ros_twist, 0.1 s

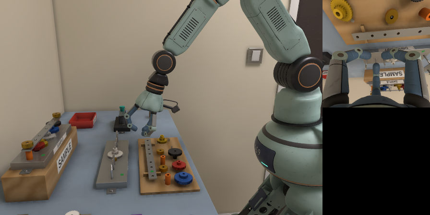R 520 26 923, 30 2 -95, 51 84 18, 26, tips 0 -21 133, 18 11 133, -18 11 132. Base. Camera 507 792 1236, -7 -96 -28, -100 7 1

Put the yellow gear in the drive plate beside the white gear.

twist: {linear: {x: -0.192, y: -0.152, z: -0.054}, angular: {x: -0.03, y: 0.30, z: -0.10}}
gripper: {position: 0.026}
thumb: {thumb_x: 0.000, thumb_y: 0.000, thumb_z: 0.000}
index: {index_x: 0.000, index_y: 0.000, index_z: 0.000}
middle: {middle_x: 0.000, middle_y: 0.000, middle_z: 0.000}
cmd_vel: {linear: {x: 0.000, y: 0.000}, angular: {z: 0.00}}
